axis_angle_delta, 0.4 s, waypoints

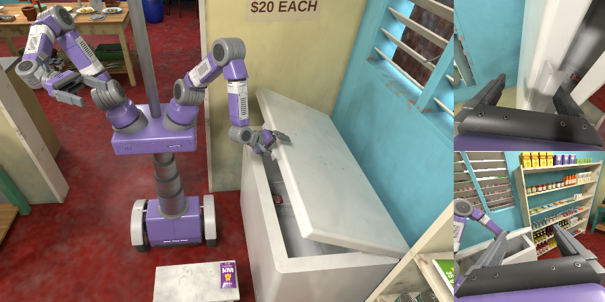R 374 -98 1444, 44 89 -8, 90 -44 4, 94. L 269 542 1089, -25 79 -56, -1 -58 -82, 94. Camera 1155 232 1893, -74 7 -67, 9 100 1

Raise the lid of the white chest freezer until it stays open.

right position: 0.0 0.0 0.0
left position: 0.1 5.7 8.8; rotation: 0.99 -0.12 -0.07 3.0
